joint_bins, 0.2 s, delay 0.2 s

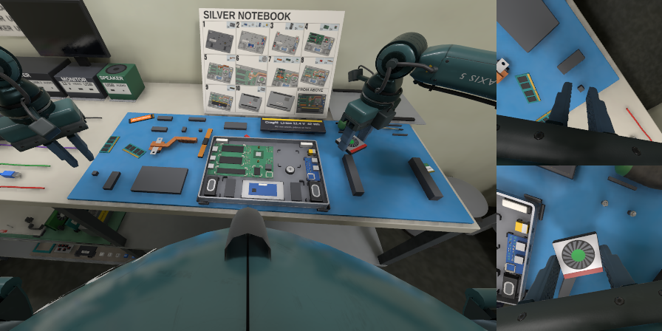R joints 94 54 -98 99 -89 85 18, 475 -269 74, 1 -1 -100, 47 -88 1, 55. L joints 105 77 -104 112 -87 89 -111, 397 373 100, 0 0 -100, -57 82 0, 21. Torso joints 368. Base. Head 0 52. Camera 105 0 439, 62 0 -78, 0 -100 0

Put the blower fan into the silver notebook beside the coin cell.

126 123 131 130 128 127 83 99 128 128 128 128 128 128 128 49 128 128 128 128 128 128
